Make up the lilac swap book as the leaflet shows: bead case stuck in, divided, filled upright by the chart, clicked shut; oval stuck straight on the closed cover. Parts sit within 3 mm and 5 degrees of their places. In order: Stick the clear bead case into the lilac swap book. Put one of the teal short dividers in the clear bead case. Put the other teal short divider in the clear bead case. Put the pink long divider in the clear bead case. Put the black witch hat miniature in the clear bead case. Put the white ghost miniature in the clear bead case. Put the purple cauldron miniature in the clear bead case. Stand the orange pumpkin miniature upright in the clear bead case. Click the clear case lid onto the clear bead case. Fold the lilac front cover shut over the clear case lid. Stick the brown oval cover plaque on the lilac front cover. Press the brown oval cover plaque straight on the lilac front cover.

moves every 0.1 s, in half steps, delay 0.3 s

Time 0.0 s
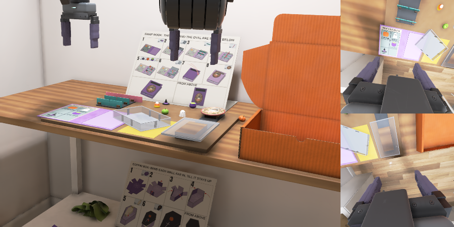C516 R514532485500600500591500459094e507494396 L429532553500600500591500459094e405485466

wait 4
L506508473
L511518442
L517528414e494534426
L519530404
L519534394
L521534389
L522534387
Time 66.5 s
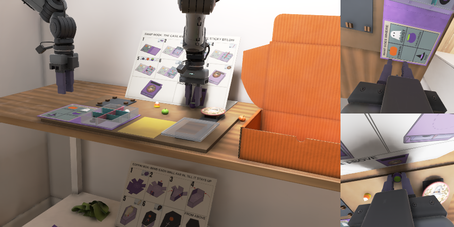C516 R522586588500600500591500459025e516491506 L411574570500600500460500409029e346461565

R498470498
R486456488
R468450475
R442464455
R421482440
R412494431500500500500
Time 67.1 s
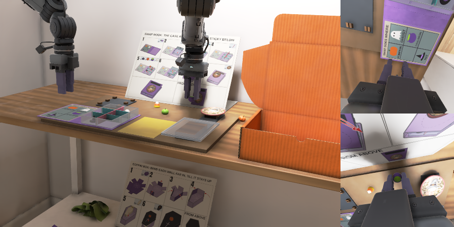C516 R518576585500600500591500459025e514493499 L411574570500600500460500409029e346461565

R412500431
R412502433
R412500433
R412500433
R412500433
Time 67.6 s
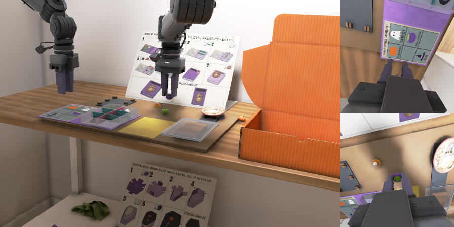C516 R495574567500600500591500459025e511496481 L411574570500600500460500409029e346461565

R413500435
R417500436
R426502445
R440506453
R456512467
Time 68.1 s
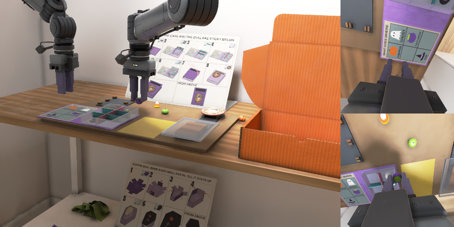C516 R471574548500600500591500459025e511496472 L411574570500600500460500409029e346461565

R472516478
R486512490
hold
hold
hold
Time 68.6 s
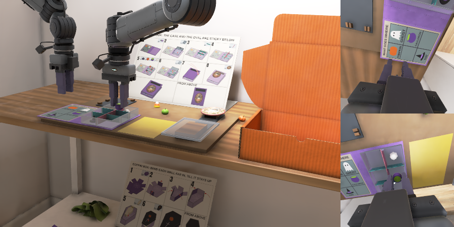C516 R460577540500600500591500459025e509496470 L411574570500600500460500409029e346461565

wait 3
R500510500
R500522500
R500526498
R500526498
R500522498
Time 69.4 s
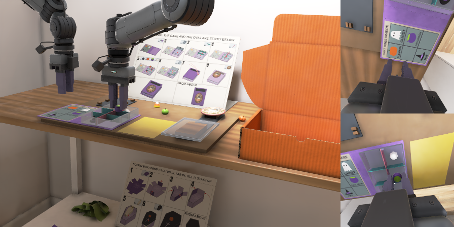C516 R460579540500600500591500459025e508496470 L411574570500600500460500409029e346461565

R498516500
R500508500
R500502500
hold
hold
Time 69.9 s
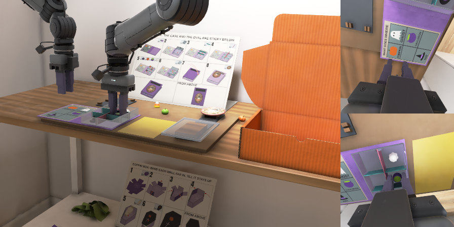C516 R460584540500600500591500459025e505496471 L411574570500600500460500409029e346461565

R500500500500500500510
R500500500500500500503
hold
hold
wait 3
R500482500500500500505
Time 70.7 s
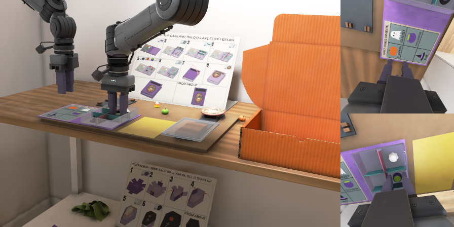C516 R460584540500600500591500459028e505496471 L411574570500600500460500409029e346461565

R500466500
R500460500
R506460501500502500500
R531468505500516500500
R561476512500530500500
R587488514500538500500
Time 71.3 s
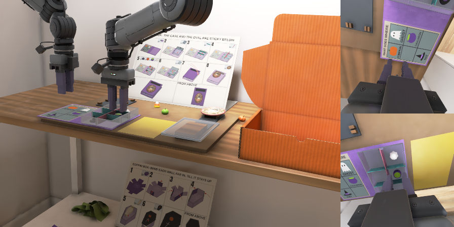C516 R460577540500600500591500459033e509496470 L411574570500600500460500409029e346461565

R602498518500542500500
R608504517500544498500
R608504519500546498500
R609504521500548500500
R608504519500548500500
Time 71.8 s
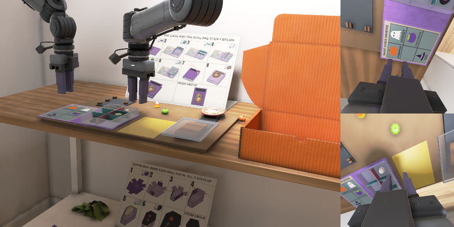C516 R482573543500600500573500432033e512496463 L411574570500600500460500409029e346461565

R608504519500548500500
R610504519500548498500
R608502519500548498500
R609502521500548498500
R609502521500546500500
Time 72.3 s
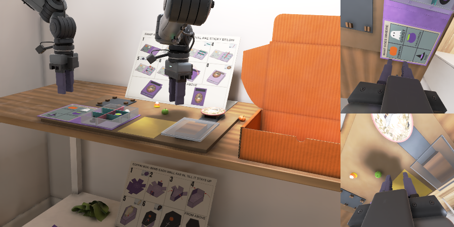C516 R512574549499600500535500406033e506495465 L411574570500600500460500409029e346461565

R608504519500546500500
R608504517500546498500
R604504518500544498500
R592508518502540498500
R573516514502534498500
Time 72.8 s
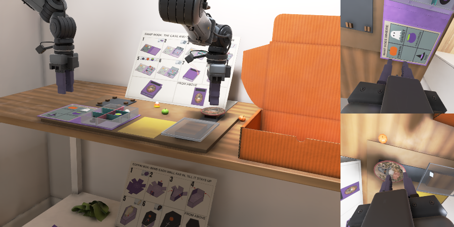C516 R543575554499600500490500401033e507496480 L411574570500600500460500409029e346461565

R546524509500522500500
R525526504500510500500
R510518500
hold
hold
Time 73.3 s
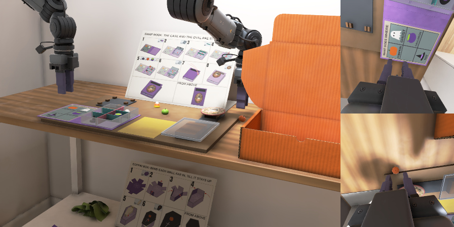C516 R563580558500600500460500408033e512495493 L411574570500600500460500409029e346461565

hold
hold
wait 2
R500512502
R500524502
R498530500
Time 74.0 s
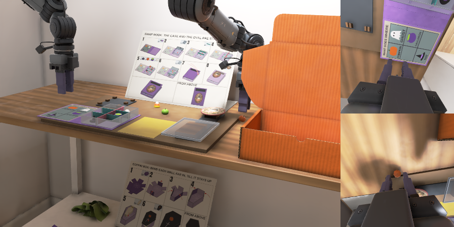C516 R563581558500600500460500409033e512495493 L411574570500600500460500409029e346461565

R498528500
R500522500
R500516502
hold
hold
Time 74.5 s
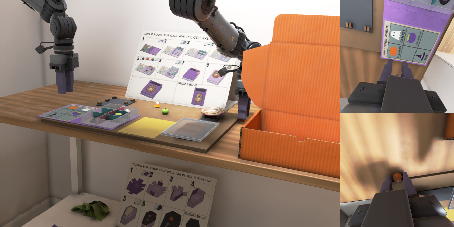C516 R563589558500600500460500408033e513494497 L411574570500600500460500409029e346461565

R500500498
hold
R500502500500502500487
hold
hold
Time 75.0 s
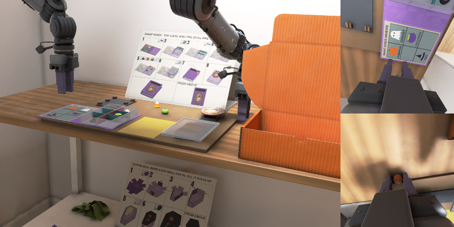C516 R563589558500600500460500408033e513494497 L411574570500600500460500409029e346461565

hold
hold
hold
hold
hold
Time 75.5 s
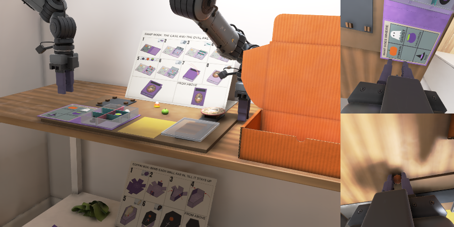C516 R563589559500600500459500409024e513494497 L411574570500600500460500409029e346461565

R500474500
R498448498500498500500
R481440497497490496500
R455444499497480494500
R421462499496468490500
R396484499496458488500e503508431
R384498497496454486500e510504438
